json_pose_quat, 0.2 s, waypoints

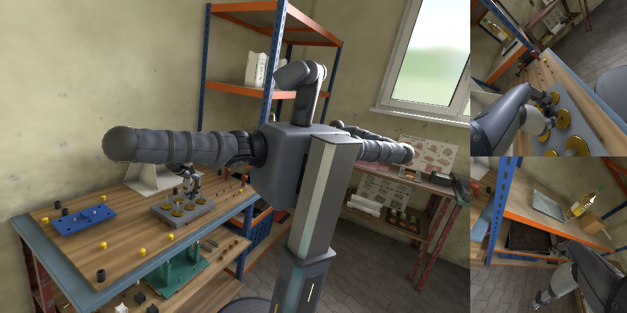R 391 -430 230, 0 0 -100, 100 5 0, 96, tips 15 -12 123, 21 106 124, 4 106 125, -13 107 122, -28 104 102. L 313 288 109, 1 0 -100, -45 89 -1, 13, tips 15 -32 124, 24 -61 126, 6 -60 125, -10 -43 56, -22 -42 51. Base. Camera -585 569 632, 84 -44 -33, -42 -90 12
{"right": {"position": [0.391, -0.430, 0.230], "rotation": [0.001, 0.691, 0.723, 0.002], "gripper": 0.096, "thumb": [0.015, -0.012, 0.123], "index": [0.021, 0.106, 0.124], "middle": [0.004, 0.106, 0.125], "ring": [-0.013, 0.107, 0.122], "little": [-0.028, 0.104, 0.102]}, "left": {"position": [0.313, 0.288, 0.109], "rotation": [0.002, -0.231, 0.973, -0.002], "gripper": 0.013, "thumb": [0.015, -0.032, 0.124], "index": [0.024, -0.061, 0.126], "middle": [0.006, -0.060, 0.125], "ring": [-0.010, -0.043, 0.056], "little": [-0.022, -0.042, 0.051]}, "base": [0.000, 0.000, 0.000]}

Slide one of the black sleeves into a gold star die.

{"right": {"position": [0.391, -0.430, 0.229]}, "left": {"position": [0.313, 0.288, 0.104], "gripper": 0.000, "thumb": [0.015, -0.047, 0.119], "index": [0.022, -0.051, 0.122], "middle": [0.007, -0.054, 0.123], "ring": [-0.011, -0.042, 0.056], "little": [-0.021, -0.042, 0.051]}}
